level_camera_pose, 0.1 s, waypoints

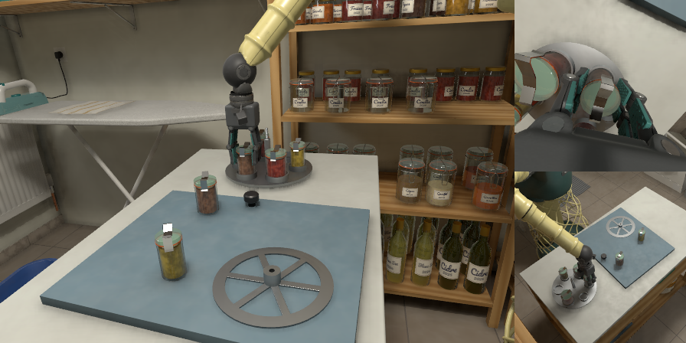R -52 336 961, 0 100 0, -96 0 28, 49. Base. Camera 410, -2 37 93, 100 6 0
R487584490500600500404500528049 B500500500

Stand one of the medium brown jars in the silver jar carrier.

R487586490500600500404500529040
